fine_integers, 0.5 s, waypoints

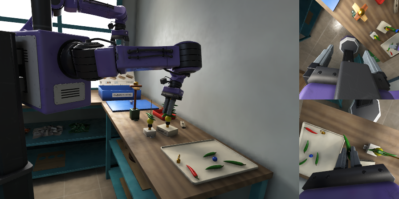R 473 -293 168, -37 1 -93, 3 100 0, 14. L 523 92 443, 0 0 -100, 0 -100 0, 94. Base. Camera -279 -709 426, 80 56 -23, 58 -81 6
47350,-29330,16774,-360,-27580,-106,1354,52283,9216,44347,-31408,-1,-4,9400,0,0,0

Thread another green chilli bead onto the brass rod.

51330,-22126,21566,12262,-25017,2324,922,52312,9207,44362,-31417,-4,-1,9400,1,-1,0
